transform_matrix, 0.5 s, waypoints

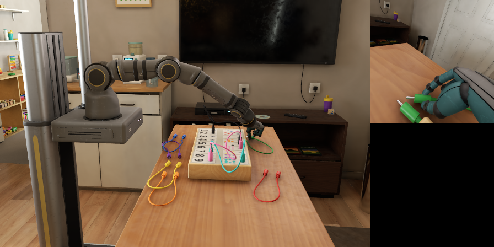R 658 190 12, -15 44 -88, 94 33 0, 0, tips 12 29 104, 22 47 105, 6 37 57. Base. Camera 520 -1268 465, -10 96 -26, 99 11 0
matrix: -0.293 0.944 -0.155 0.658 0.834 0.331 0.442 0.190 0.468 0.000 -0.884 0.012; gripper: 0.000; thumb: 0.012 0.029 0.104; index: 0.022 0.047 0.105; middle: 0.006 0.037 0.057
base: 0.000 0.000 0.000

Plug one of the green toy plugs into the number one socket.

matrix: -0.293 0.944 -0.154 0.658 0.834 0.331 0.441 0.190 0.467 0.001 -0.884 0.022; thumb: 0.018 0.046 0.098; index: 0.016 0.031 0.098; middle: 0.006 0.037 0.053
